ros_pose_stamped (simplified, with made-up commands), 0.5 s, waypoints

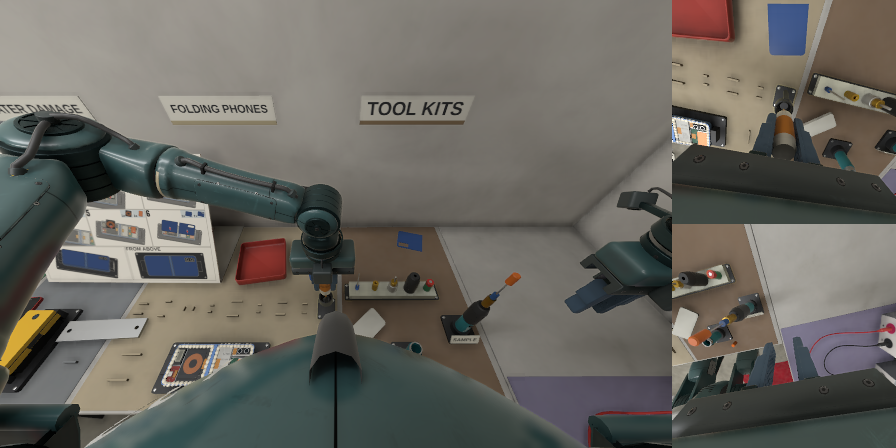R 257 -379 1031, 0 0 -100, 0 -100 0, 26. L 348 23 926, 0 0 -100, 1 -100 0, 23. Base. Head 0 46. Camera 110 0 1355, 69 0 -72, 0 -100 0
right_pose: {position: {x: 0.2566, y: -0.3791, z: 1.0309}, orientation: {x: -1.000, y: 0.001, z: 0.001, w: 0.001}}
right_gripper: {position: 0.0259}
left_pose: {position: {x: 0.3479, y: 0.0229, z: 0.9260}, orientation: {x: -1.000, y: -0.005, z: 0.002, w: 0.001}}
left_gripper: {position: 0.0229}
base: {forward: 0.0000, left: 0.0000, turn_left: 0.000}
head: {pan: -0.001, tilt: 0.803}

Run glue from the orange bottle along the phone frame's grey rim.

left_pose: {position: {x: 0.3482, y: 0.0229, z: 0.8914}, orientation: {x: -1.000, y: -0.005, z: 0.002, w: 0.001}}
left_gripper: {position: 0.0130}
base: {forward: -0.0002, left: 0.0001, turn_left: 0.000}
head: {pan: 0.001, tilt: 0.801}
